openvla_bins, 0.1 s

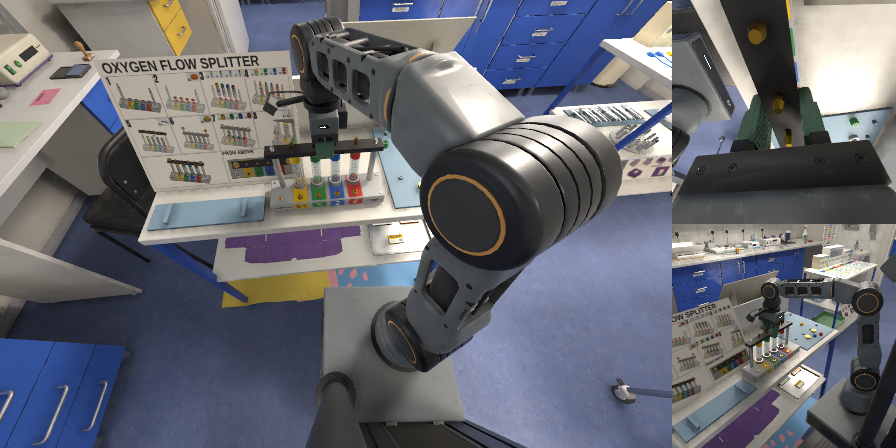R -27 -175 509, 0 51 86, -11 -85 51, 31. Base. Camera 495, 0 -52 -86

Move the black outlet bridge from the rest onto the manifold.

128 129 129 128 128 128 58 128 128 128
